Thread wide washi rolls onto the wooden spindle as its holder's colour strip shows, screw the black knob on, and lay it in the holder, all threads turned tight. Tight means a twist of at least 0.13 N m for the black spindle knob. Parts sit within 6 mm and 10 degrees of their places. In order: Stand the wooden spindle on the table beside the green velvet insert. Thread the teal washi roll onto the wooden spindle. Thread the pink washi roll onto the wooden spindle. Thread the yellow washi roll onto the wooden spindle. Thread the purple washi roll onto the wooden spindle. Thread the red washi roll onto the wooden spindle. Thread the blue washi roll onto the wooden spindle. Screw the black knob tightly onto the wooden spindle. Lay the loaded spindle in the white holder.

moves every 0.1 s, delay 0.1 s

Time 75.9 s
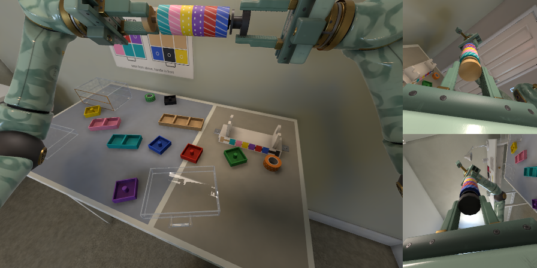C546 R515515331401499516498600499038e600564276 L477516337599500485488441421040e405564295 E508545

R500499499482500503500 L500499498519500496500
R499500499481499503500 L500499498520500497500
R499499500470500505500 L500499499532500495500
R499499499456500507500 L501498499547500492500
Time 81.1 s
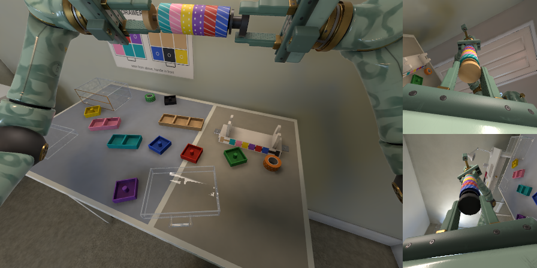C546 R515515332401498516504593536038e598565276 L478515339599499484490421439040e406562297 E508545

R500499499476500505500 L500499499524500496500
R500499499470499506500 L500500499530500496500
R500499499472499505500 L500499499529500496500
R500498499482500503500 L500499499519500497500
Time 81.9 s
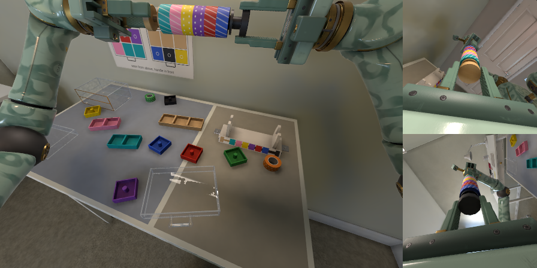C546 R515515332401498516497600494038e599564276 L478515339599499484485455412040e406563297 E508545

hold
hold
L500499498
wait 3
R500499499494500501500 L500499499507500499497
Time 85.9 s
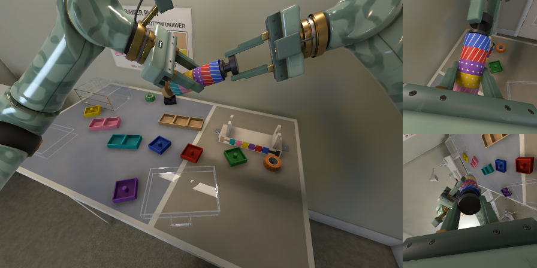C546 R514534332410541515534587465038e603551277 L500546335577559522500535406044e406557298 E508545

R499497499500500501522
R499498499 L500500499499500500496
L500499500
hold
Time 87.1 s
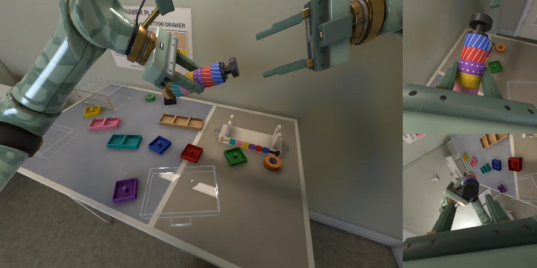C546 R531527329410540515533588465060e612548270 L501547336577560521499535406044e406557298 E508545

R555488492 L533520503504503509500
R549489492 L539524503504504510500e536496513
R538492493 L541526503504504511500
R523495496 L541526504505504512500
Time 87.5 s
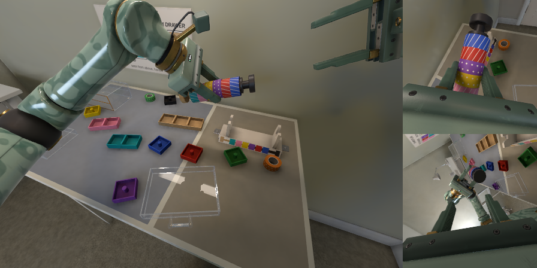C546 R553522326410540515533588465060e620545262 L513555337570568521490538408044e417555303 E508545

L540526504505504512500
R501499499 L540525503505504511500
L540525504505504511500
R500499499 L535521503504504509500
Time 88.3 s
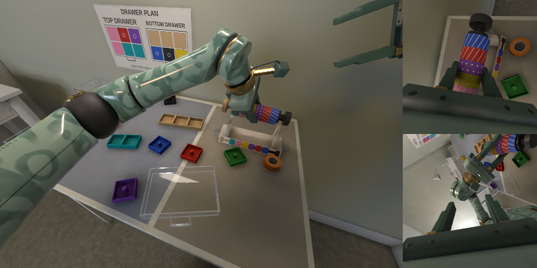C546 R559521325410540515533588465060e622543260 L541574340551583523470542415044e447549306 E508545

L499498499
hold
L501504497497500501500
L503512494492500503500
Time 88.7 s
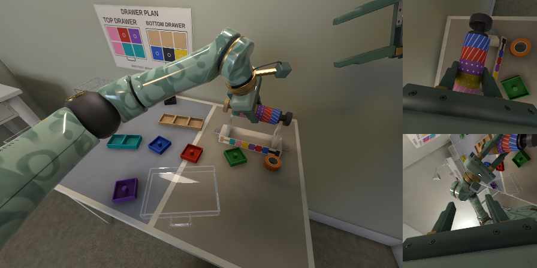C546 R559521325410540515533588465060e622543260 L542575340551583522469541414044e448549306 E508545

L503519494488500504500
L502522496487500504500
L500522498487499504500
L500519498487499504500
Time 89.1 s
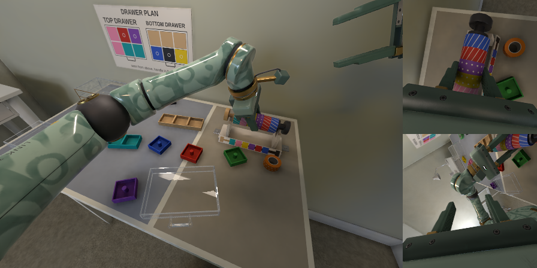C546 R559521325410540515533588465060e622543260 L543583338546588508468525409044e452550306 E508545

L499515498491500503500
L499511499496500501500
L499506500
hold
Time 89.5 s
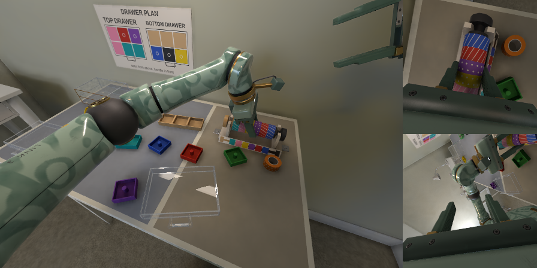C546 R559521325410540515533588465060e622543260 L543589338543590498468514406044e457552305 E508545

L500499499
hold
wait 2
L500501499
L500503499
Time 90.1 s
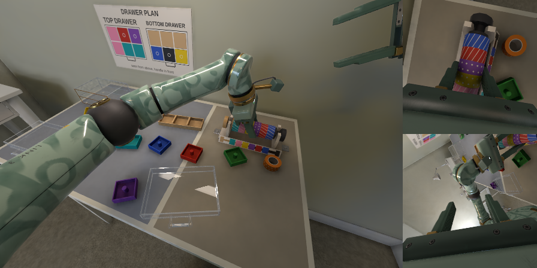C546 R559521325410540515533588465060e622543260 L543590338543590499468514406044e457552305 E508545

L499504499
L500499499
hold
L500499500
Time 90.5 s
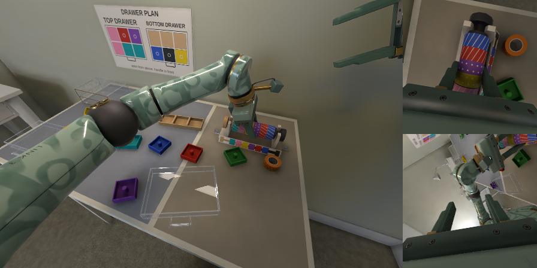C546 R559521325410540515533588465060e622543260 L543590338543590499468514406044e457552305 E508545

hold
hold
hold
L500499499500500500513
hold
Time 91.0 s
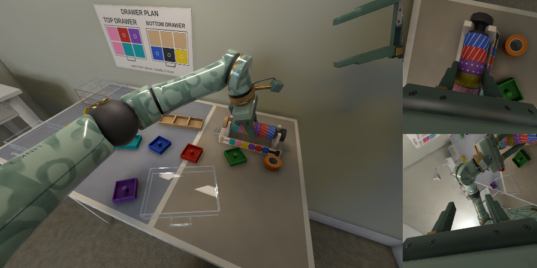C546 R559521325410540515533588465060e622543260 L543590338543590499468514406044e457552305 E508545

hold
hold
L499498499
L497489499
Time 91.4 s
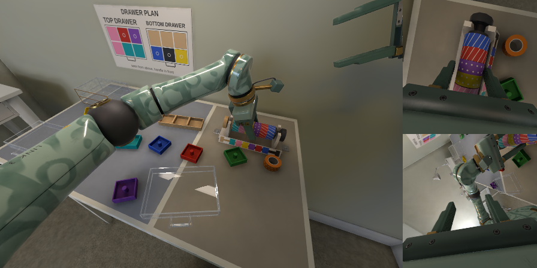C546 R559521325410540515533588465060e622543260 L543590338543590499468514406057e457552305 E508545

L493478499
L483466497
L473460494
L464462490
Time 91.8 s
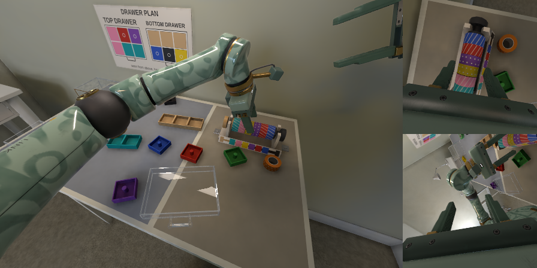C546 R559521325410540515533588465060e622543260 L536578337543590499468514406057e450546306 E508545

L460468488
L465476489
L473483491
L486491495
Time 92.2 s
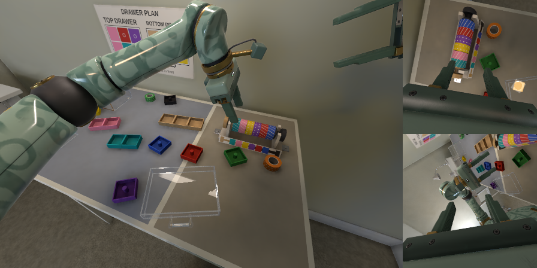C546 R559521325410540515533588465060e622543260 L524568333543590499468515407057e438542307 E508545

L495497498
hold
hold
hold
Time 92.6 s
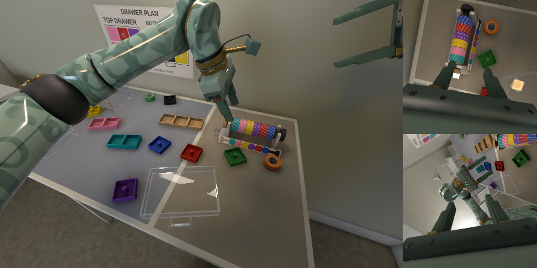C546 R559521325410540515533588465060e622543260 L521567333543590499468514406057e435541307 E508545

hold
hold
L500499500
hold
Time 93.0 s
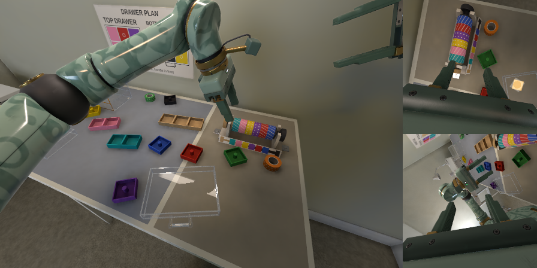C546 R559521325410540515533588465060e622543260 L521567333543590499468514406057e435541307 E508545

hold
hold
hold
hold
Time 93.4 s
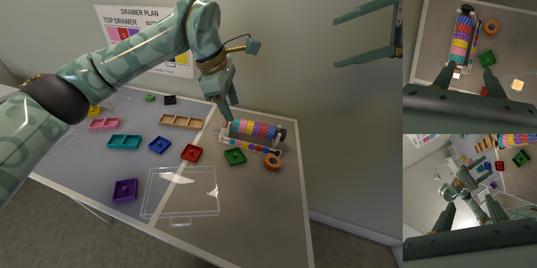C546 R559521325410540515533588465060e622543260 L521567333543590499468514406057e435541307 E508545

done
